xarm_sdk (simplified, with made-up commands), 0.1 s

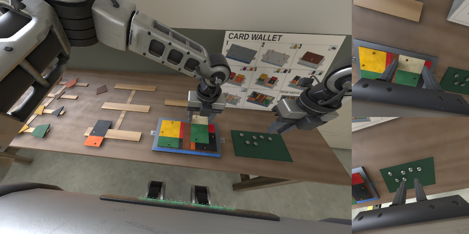R 338 -308 92, 0 0 -100, -2 -100 0, 21. L 379 -61 61, 0 1 -100, -2 -100 -1, 63. Base. Head 5 54. Camera 113 7 433, 59 6 -81, 10 -100 0
right.set_servo_cartesian([337.7, -307.7, 92.1, -179.9, -0.1, -1.0])
right.set_gripper_position(165)
left.set_servo_cartesian([379.4, -61.4, 61.3, -179.6, 0.1, -1.0])
left.set_gripper_position(487)
base.move(0.0, 0.0, 0.0)
head.move(5.5, 54.0)

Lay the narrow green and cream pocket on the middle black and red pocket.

left.set_servo_cartesian([368.8, -89.3, 54.8, -179.9, -0.1, -0.9])
left.set_gripper_position(450)
base.move(0.0, -0.1, 0.0)
head.move(5.3, 53.9)
